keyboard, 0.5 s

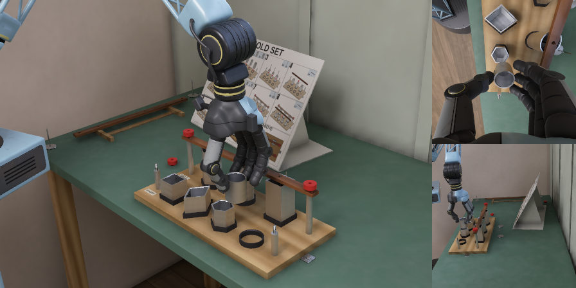R 12 573 1057, 2 100 2, 74 -3 67, 40, tips 0 -32 176, 30 26 177, 0 31 179, -30 25 178. Base. Camera 719, -2 43 90, 100 5 0

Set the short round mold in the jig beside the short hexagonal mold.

> d25 f50 s41 x15 thumb 0 -1 0 index 0 1 0 ring 0 1 0
